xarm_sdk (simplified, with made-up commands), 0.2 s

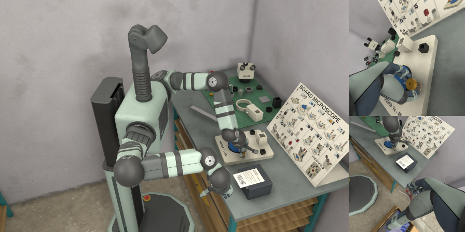R 378 -307 254, -48 5 -88, 71 60 -35, 81, tips 13 -10 103, 18 89 104, 3 90 105, -11 90 102. L 477 118 42, -1 -1 -100, -21 -98 1, 31, tips 13 -18 104, 20 -61 105, 5 -61 105, -9 -34 55. Base. Camera 432 -1028 1209, -19 75 -64, 98 21 -4
right.set_servo_cartesian([377.7, -307.1, 253.6, -158.0, -19.0, 122.7])
right.set_gripper_position(850)
right.move_thumb(12.5, -10.3, 103.3)
right.move_index(17.7, 89.0, 104.3)
right.move_middle(3.3, 89.5, 105.3)
right.move_ring(-10.5, 89.9, 102.2)
left.set_servo_cartesian([476.7, 118.0, 41.9, 179.3, 0.4, -12.4])
left.set_gripper_position(324)
left.move_thumb(12.8, -17.7, 104.1)
left.move_index(20.1, -61.1, 105.1)
left.move_middle(4.9, -61.0, 105.3)
left.move_ring(-8.8, -34.2, 55.2)
base.move(0.0, 0.0, 0.0)

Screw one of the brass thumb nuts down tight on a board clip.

right.set_servo_cartesian([378.2, -307.0, 253.4, -158.0, -18.9, 122.7])
right.move_thumb(12.5, -10.2, 103.3)
right.move_index(17.8, 89.0, 104.3)
right.move_ring(-10.6, 89.9, 102.2)
left.set_servo_cartesian([477.0, 118.0, 41.8, 179.5, 0.5, -12.8])
left.set_gripper_position(303)
left.move_thumb(12.8, -19.3, 104.1)
left.move_index(20.1, -59.0, 105.0)
left.move_middle(4.9, -58.5, 105.4)
left.move_ring(-8.4, -34.3, 54.7)
